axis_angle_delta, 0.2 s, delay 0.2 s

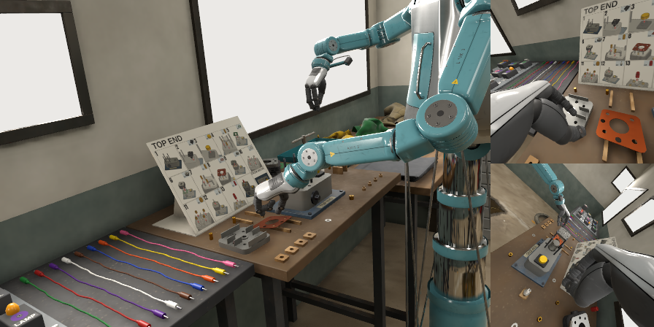R 388 -269 273, 0 0 -100, 57 82 0, 0, tips 14 43 118, 21 46 124, 6 46 123. L 531 185 81, 12 -47 -87, -97 -23 -1, 14, tips 15 -26 125, 15 -67 125, 6 -44 74. Base. Camera 410 1212 498, 16 -95 -26, -99 -14 -10

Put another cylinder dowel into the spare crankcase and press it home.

right position: 0.0 0.0 0.0; thumb: 0.0 0.8 -0.5; index: 0.2 -0.3 -0.1; middle: -0.2 -0.5 -0.2
left position: 0.1 0.8 -0.2; rotation: -0.52 0.05 0.85 1.9; gripper: 1.4; thumb: 0.0 0.0 0.0; index: 0.0 0.0 0.0; middle: 0.0 0.0 0.0
base: 0.0 0.0 0.0
